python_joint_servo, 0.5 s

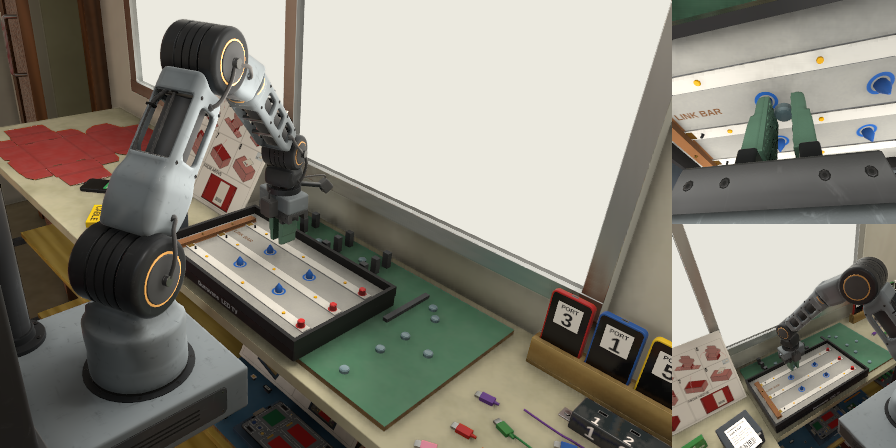R joints -23 32 105 0 43 23, 474 179 88, 0 0 -100, 0 -100 0, 16. Torso joints 538. Base. Camera -227 -667 698, 63 62 -47, 72 -69 6
arm.servo_j([-0.409, 0.559, 1.836, -0.006, 0.748, 0.409])
arm.gripper.move(0.016)
torso.move(0.538)
base.move(0.000, 0.000, 0.000)

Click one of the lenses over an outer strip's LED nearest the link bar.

arm.servo_j([-0.541, 0.741, 1.565, 0.000, 0.835, 0.537])
arm.gripper.move(0.000)
